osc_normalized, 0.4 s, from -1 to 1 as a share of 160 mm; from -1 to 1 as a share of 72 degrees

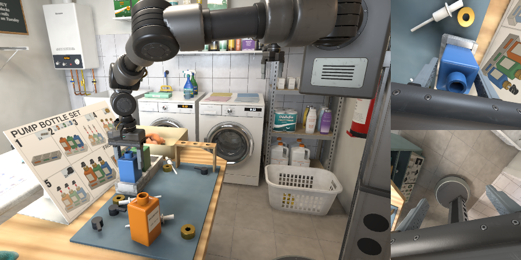R 370 -349 331, 0 0 -100, -42 -91 1, 110. L 580 432 101, 0 0 -100, 93 36 0, 66. Base. Camera -2 883 453, 54 -78 -32, -82 -57 -1

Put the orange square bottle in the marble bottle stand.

[0.000, 0.000, 0.000, 0.000, 0.000, 0.000, -1.00, -0.082, 0.055, 0.349, 0.000, -0.001, -0.014, -0.43, 0.000, 0.000, 0.000]
